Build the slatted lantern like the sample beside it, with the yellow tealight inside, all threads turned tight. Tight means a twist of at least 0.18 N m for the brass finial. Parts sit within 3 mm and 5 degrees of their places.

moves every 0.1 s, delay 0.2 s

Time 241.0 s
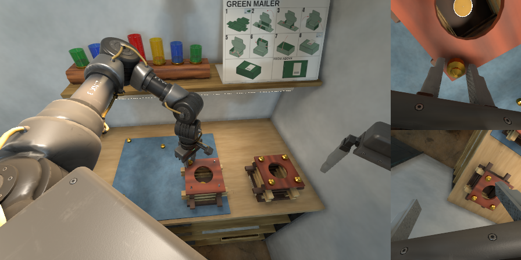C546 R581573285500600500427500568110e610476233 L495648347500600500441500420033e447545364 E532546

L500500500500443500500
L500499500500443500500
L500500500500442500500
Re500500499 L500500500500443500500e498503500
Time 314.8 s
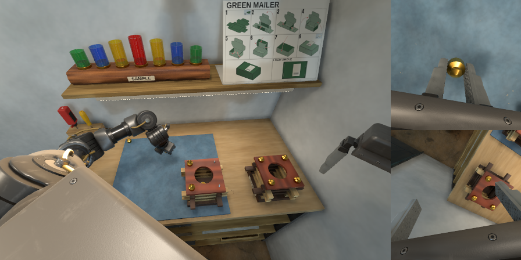C546 R581574285500600500427500568110e610476233 L465669379502594533588515454025e407603335 E532546

L532474483497503502500e537450539
L537470481498504502500e546446537
L541469479498504502500e555449531
L543469478496504502500e558452524
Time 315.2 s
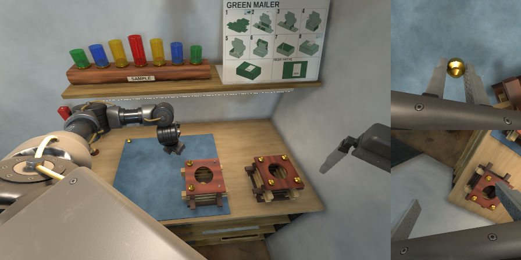C546 R581574285500600500427500568110e610476233 L478660371502595531585514450025e418584352 E532546

L544472476494504502500e558455517
L545476475492504502500e559459510
L547482473489504502500e556461505
L548489472486504502500e554464500
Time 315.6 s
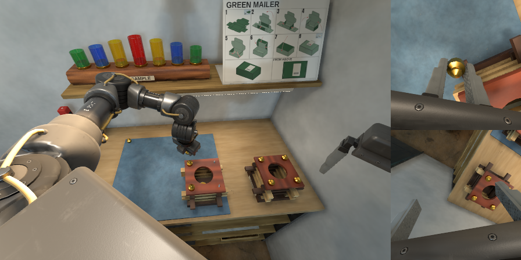C546 R581574285500600500427500568110e610476233 L495648361502597525582513444025e440564362 E532546

L545493474486504501500e547471497
Re501500501 L534497480488503500500e534481495
L522499487491502500500e521488496
hold
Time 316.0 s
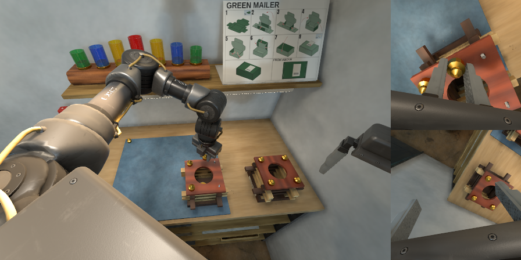C546 R581574285500600500427500568110e610477234 L514644350500600508578505438025e462550363 E532546

hold
L499499500
hold
hold
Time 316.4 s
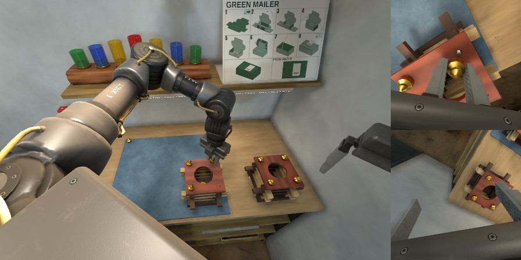C546 R581574285500600500427500568110e610476233 L520643346500600500577500436025e468547362 E532546

L502501502
L503502503
L503502504
L503502504
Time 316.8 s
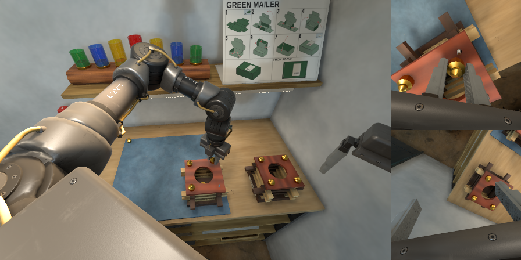C546 R581574285500600500427500568110e610476233 L520643347500600500577500436025e468547362 E532546

L504503503
L504503503
L503503502
L502503501
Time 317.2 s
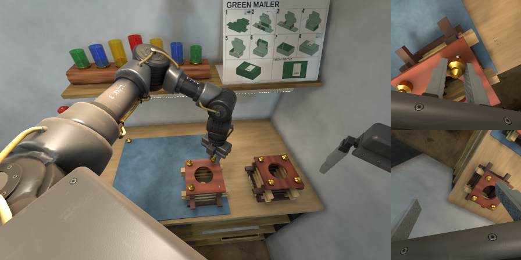C546 R581574285500600500427500568110e610476233 L522645348500600500577500437025e469548362 E532546

L500504500
L499504500
L499505500
L500505500
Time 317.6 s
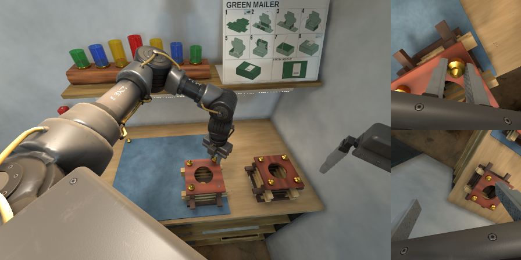C546 R581574285500600500427500568110e610476233 L523646349500600500577500436025e470549361 E532546

L500504500
L500500500
hold
hold
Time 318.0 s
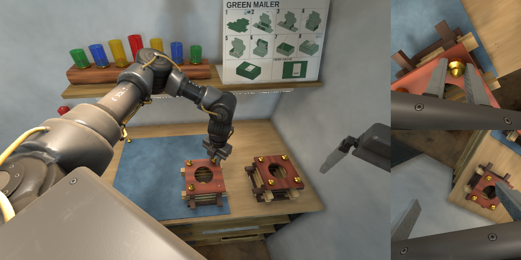C546 R581574285500600500427500568110e610476233 L522648349500600500577500437025e470550361 E532546

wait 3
L500500500500504500500
L500500500500522500500
L500500500500542500500
L500500500500552500500
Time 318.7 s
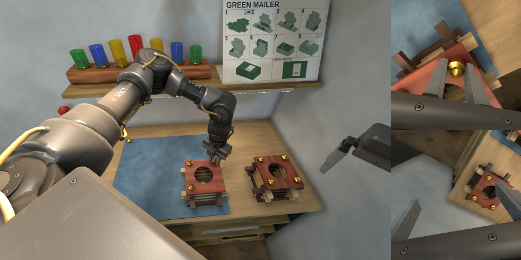C546 R581574285500600500427500568110e610476233 L522648349500600500573500432025e470550361 E532546

L500501500500554500500
L500501500500554500500e506490498
L500501500500555500500
L500501499500555500500
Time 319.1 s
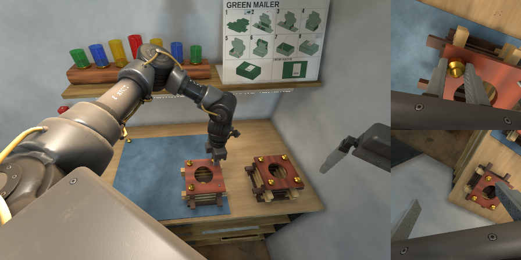C546 R581574285500600500427500568110e610476233 L522648349500600500509500400025e472548361 E532546

L500501499500554500500
L500501499500554500500e505489498
L500501499500555500500
L500501499500554500500
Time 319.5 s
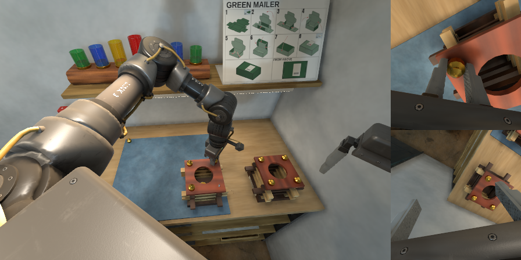C546 R581574285500600500427500568110e610476233 L522648349500600500436500424025e474543360 E532546

L500501499500547500510
L500501499500509500508
L500501499500468500500e498505501
L500500500500447500500
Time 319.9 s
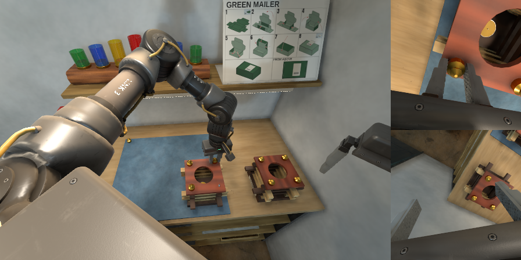C546 R581574285500600500427500568110e610476233 L522648349500600500402500481030e476539359 E532546

L500500501500443500500
L500500500500443500500
L500500500500442500500
L500499500500442500500e495507502
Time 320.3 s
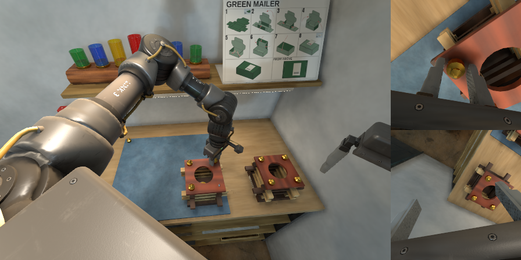C546 R581573285500600500427500568110e610476233 L522648349500600500440500420033e474542360 E532546

L500500500500442500500
L500500500500443500500
L500500500500443500500
L500500500501442500500
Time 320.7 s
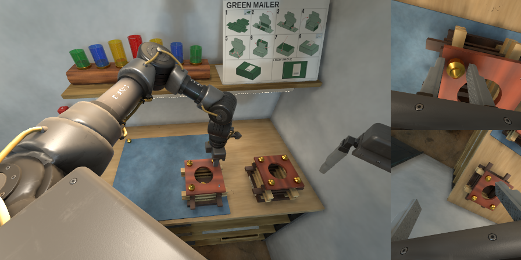C546 R581574285500600500427500568110e610476233 L522648349500600500519500402033e472547361 E532546

L500500500501442500500
L500500499500442500500e498509501
L500500499500443500500
L500500499500443500500
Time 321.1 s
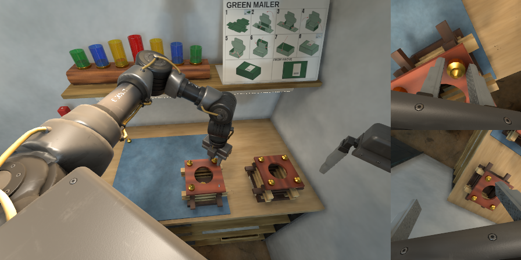C546 R581574285500600500427500568110e610476233 L522648349500600500586500448033e470552361 E532546

L500499500500442500500e499501500
L500500500500442500500e502497500
Re501499502 L500500500500443500500
L500500500500443500500e500501500
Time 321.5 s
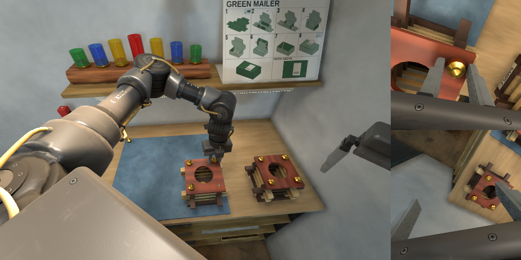C546 R581573285500600500427500568110e610476233 L522648349500600500598500519033e469554362 E532546

L500499501500442500500e500498500
L500501499500442500500
L500499500500443500500e500500500
L499500500500443500500e501496500
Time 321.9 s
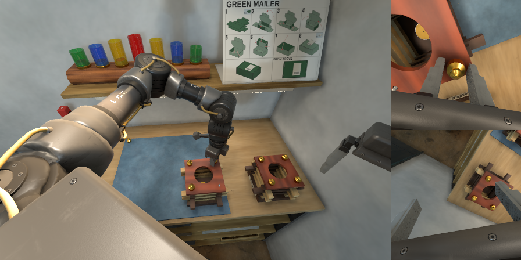C546 R581573285500600500427500568110e610476233 L522648349500600500542500591033e469553362 E532546

L500499500500442500500
L500500499500443500500
L500500500500450500483
L500500500500488500500e499500500
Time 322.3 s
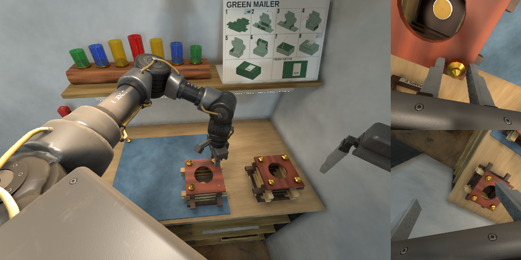C546 R581573285500600500427500568110e610476233 L522648349500600500462500592033e469554362 E532546

L500500500500531500500
L500500500500553500500
L500500499500558500500e504490500
L500500499500558500500
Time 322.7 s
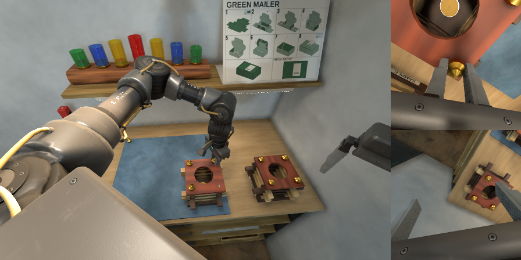C546 R581574285500600500427500568110e610476233 L523648349500600500463500593023e469555361 E532546

L500500499500558500500
Re500499500 L500500500500557500500e505489499
L500500500500557500500
L500500500500558500500
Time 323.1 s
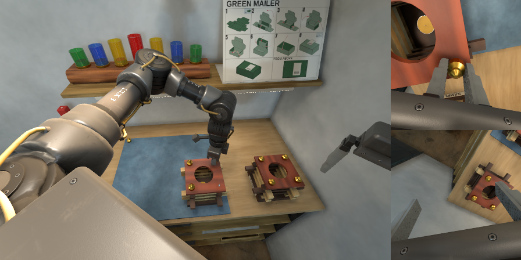C546 R581573285500600500427500568110e610476233 L522647349500600500544500590023e470551361 E532546

L500500500500558500500
L500500500500557500500e506489498
L500500500500557500500
L500500500500558500500
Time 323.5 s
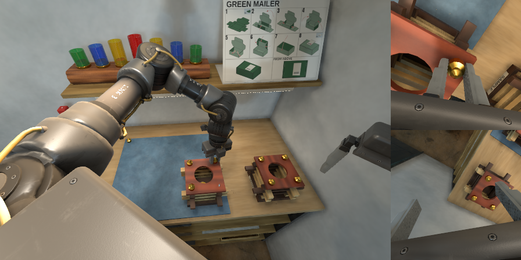C546 R581573285500600500427500568110e610476233 L522648349500600500596500527023e472547361 E532546

L500500500500558500500e508488497
L500500500500558500500
L500500500500557500500e502495499
L500500500500557500500
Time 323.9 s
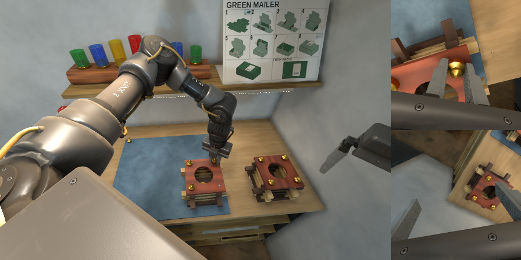C546 R581574285500600500427500568110e610477233 L523649349500600500585500447023e474543360 E532546

L500500500500558500500e500499500
L500500500500558500500e498503501
L500500500500558500500
L500500500500557500500e500499500
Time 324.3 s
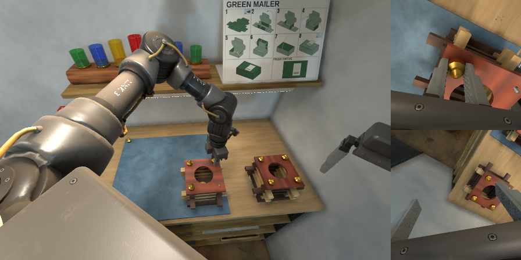C546 R581573285500600500427500568110e610476233 L522648349500600500518500402023e476540360 E532546

L500500500500557500500
L500500500500558500500e500499500
L500500499500558500500e498503501
L500500499500558500500
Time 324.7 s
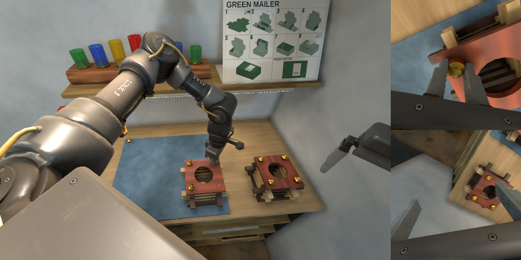C546 R581573285500600500427500568110e610476233 L522648349500600500439500421023e476540360 E532546

L500500499500554500500
L500500499500535500500
hold
hold
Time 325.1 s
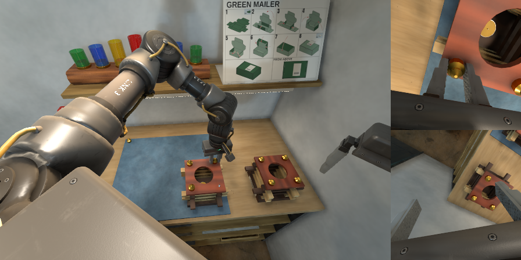C546 R581574285500600500427500568110e610476233 L523648349500600500401500486023e476540359 E532546

hold
L500500499500477500510
L500500499500454500500
L500500499500444500500
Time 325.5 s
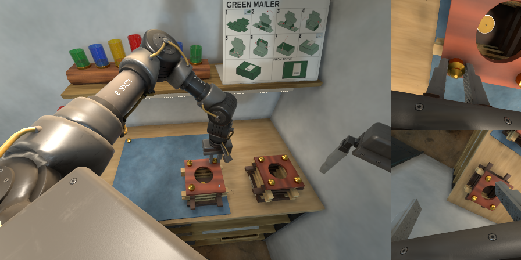C546 R581574285500600500427500568110e610476233 L522648349500600500401500489023e476539359 E532546

L500500500500443500500
L500500500500443500500
L500500500500443500500e495509502
L500500500500443500500
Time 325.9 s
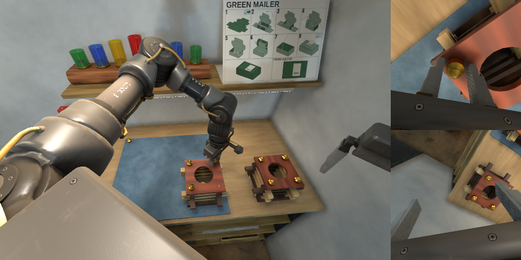C546 R581574285500600500427500568110e610476233 L522648349500600500439500421033e474544360 E532546

L500500501500443500500
L499500500500444500500
L500500500500444500500e495509501
L500500500500443500500
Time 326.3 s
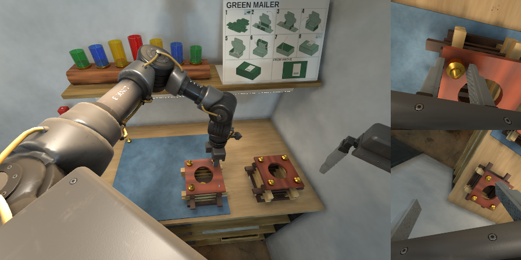C546 R581574285500600500427500568110e610477233 L522649349500600500517500401033e472548361 E532546

L500500500501443500500
L500500500501443500500
L500500499500444500500e499508500
L500499500500443500500e500504500
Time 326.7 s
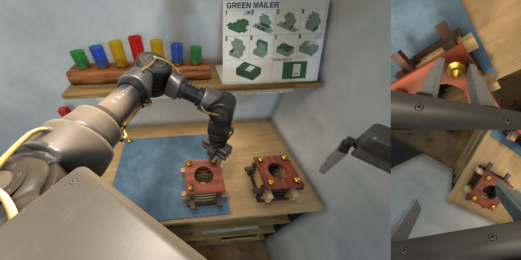C546 R581574285500600500427500568110e610477233 L522649349500600500584500445033e470553361 E532546

L500499500500443500500e502496500
L500500500500443500500
L500499499500443500500e500502500
L500500499500443500500e501499500
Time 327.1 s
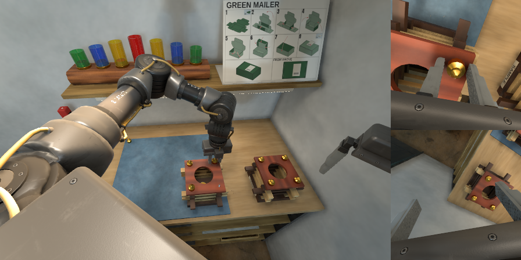C546 R581574285500600500427500568110e610476233 L522648349500600500597500524033e469554361 E532546

L500500500500444500500
L500500500500443500500e499501500
L500500500500443500500e502497500
L500500500500443500500
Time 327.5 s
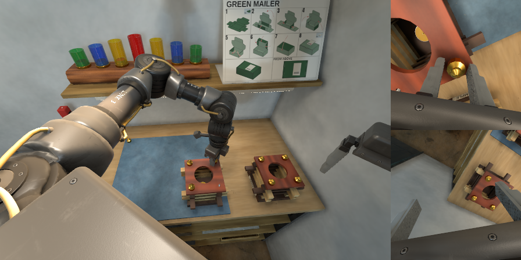C546 R581573285500600500427500568110e610476233 L522648349500600500548500588033e469554362 E532546

L500499500500444500500e499502500
L500499500500443500500e501497500
Re501499502 L500500500500451500482
L499501499500489500500
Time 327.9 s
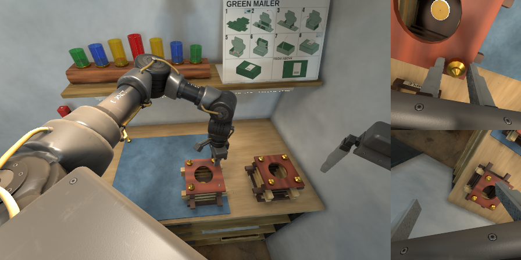C546 R581573285500600500427500568110e610477233 L523648349500600500468500595033e469554362 E532546

L500499500500531500500
Re500500500 L500500500500553500500e503490500
L500500500500558500500
L500500500500558500500
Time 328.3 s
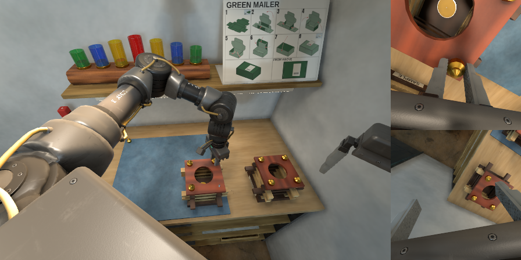C546 R581574285500600500427500568110e610477233 L522648349500600500470500595024e469553361 E532546

L500500500500558500500e504489500
L500500500500558500500
L500500500500557500500
L500500500500558500500e506488498
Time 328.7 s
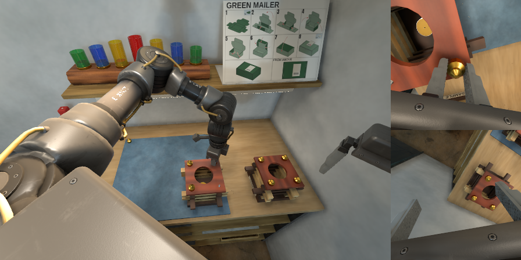C546 R581574285500600500427500568110e610477233 L523649349500600500551500586024e471550361 E532546

L500500500500558500500
L500500500500557500500
L500500500500557500500
L500500500500557500500e507488497
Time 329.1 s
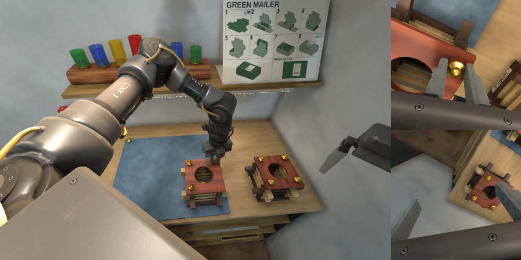C546 R581574285500600500427500568110e610476233 L523648349500600500598500520024e473544361 E532546

L499500500500558500500e502495499
L499500500501558500500
L499501500500557500500e498502501
L499501500500558500500
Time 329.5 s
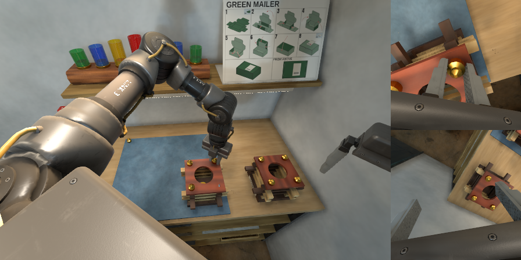C546 R581573285500600500427500568110e610476233 L522648349500600500581500441024e475541360 E532546

L499501500500557500500e501500500
L499501500500557500500e498503501
L500501500500557500500
L500501500500558500500e500501500
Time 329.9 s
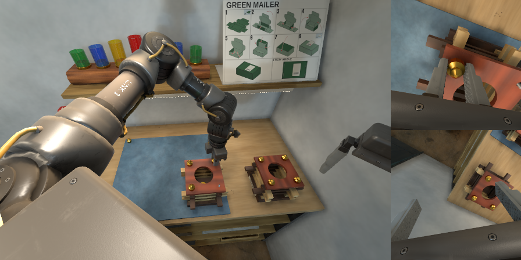C546 R581574285500600500427500568110e610476233 L523648349500600500520500402024e475541360 E532546

L500501500500558500500e500501500
L500501500500557500500
L500501500500558500500e498502501
L500500500500557500500
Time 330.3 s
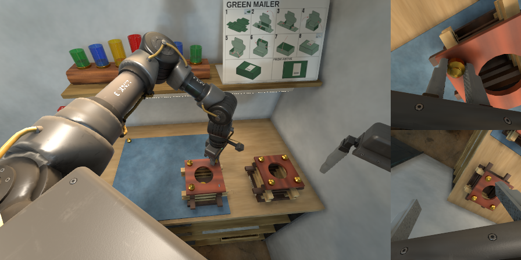C546 R581573285500600500427500568110e610476233 L523648349500600500433500426024e475541360 E532546

L500500500500554500500
L500500500500535500500
hold
L499500500500502500500
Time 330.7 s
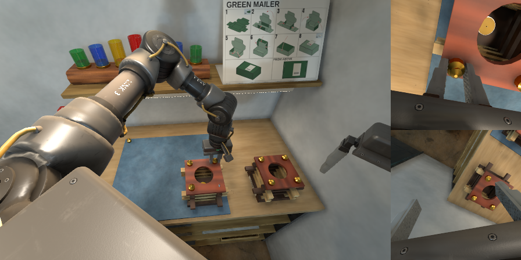C546 R581573285500600500427500568110e610476233 L523648349500600500400500494023e476540359 E532546

hold
hold
L500500500500478500510
L500500500500457500500
L500500500500447500500
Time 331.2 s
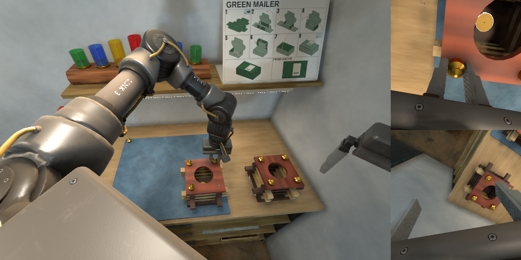C546 R581574285500600500427500568110e610476233 L522648349500600500400500499023e476539359 E532546

L500500500500447500500
L500500499500447500500
L500500500500447500500e495508502
L500500500500446500500
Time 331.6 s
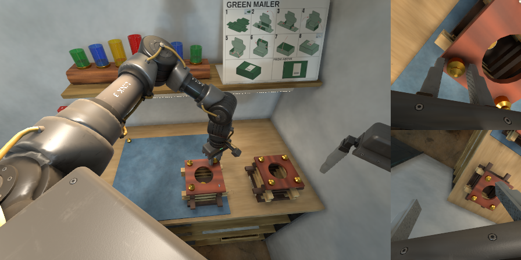C546 R581573285500600500427500568110e610476233 L523648349500600500417500444033e474544360 E532546

L500500500500447500500
L500500499500447500500
L500500500500446500500
L500500500500446500500e498506501
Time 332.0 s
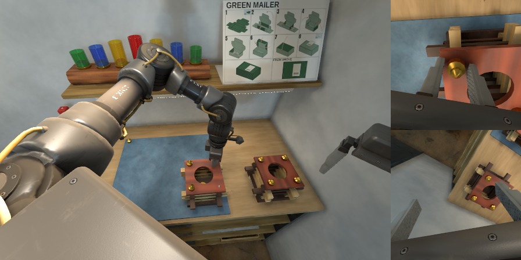C546 R581574285500600500427500568110e610477233 L522649349500600500490500401033e472548361 E532546

L500500500500447500500
L500499500500447500500
L499500500500447500500
L500500499500447500500
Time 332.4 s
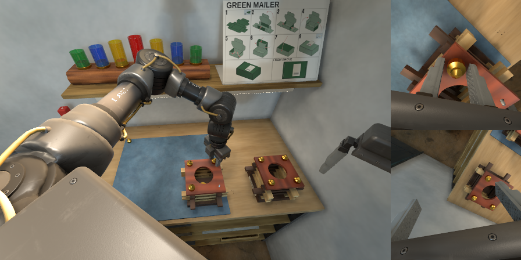C546 R581574285500600500427500568110e610477233 L523649349500600500563500422033e470551361 E532546

L500500500500447500500e500505500
L500500500500446500500e501498500
L500499500500446500500
L500499499500447500500e501500500
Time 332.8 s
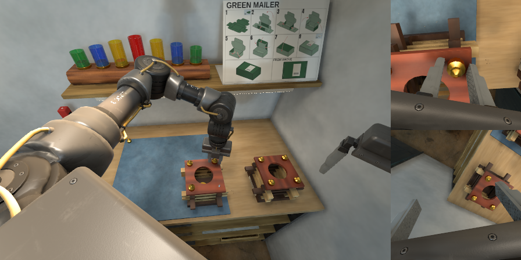C546 R581574285500600500427500568110e610477233 L522649349500600500599500488033e469555362 E532546

L500500499500447501500e504496499
Re500500500 L500500500500447500500
L500500500500446500500e500505500
L499501500499447500500e502499500
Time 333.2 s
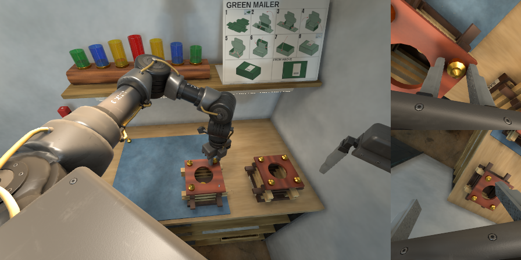C546 R581574285500600500427500568110e610477234 L522649349500600500579500561033e469554362 E532546

L501498500500447500500e500495500
L500500500500447500500
L500500499500447500500e500498500
L500499500500446500500e500495500
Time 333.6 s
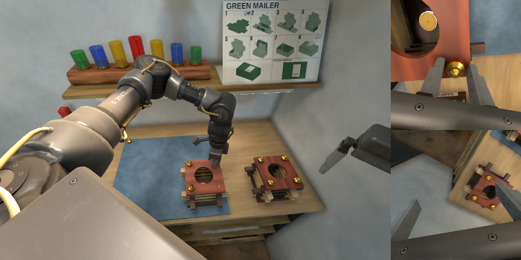C546 R581574285500600500427500568110e610477233 L523649349500600500513500599033e469554361 E532546

L500500500500454500482
L500501500500492500500
Re500499500 L500499500500532500500e502493500
L500500500500553500500
